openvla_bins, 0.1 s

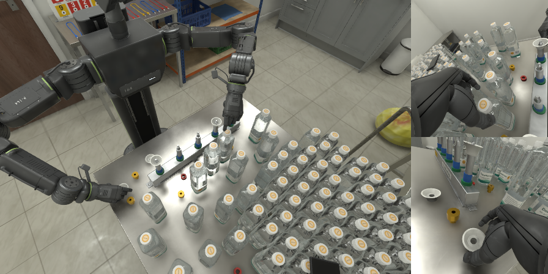R -334 207 812, 5 19 98, 98 16 -8, 38, tips 13 5 104, 13 73 105, 6 37 62, -9 33 56, -18 33 50. L 69 -56 739, -16 56 81, 3 -82 57, 36, tips 13 -6 104, 12 -73 105, 5 -37 63, -8 -34 55, -18 -32 50. Base. Camera 823, 3 -57 -82

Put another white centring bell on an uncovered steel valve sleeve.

128 129 129 128 128 128 99 128 130 128 128 126 128 128 128 128 128 128 128 128 128 128 128 128 128 128 128 128 116 128 128 128 128 128 128 128 128 128 128 128 128 128 128 128 128 128 128
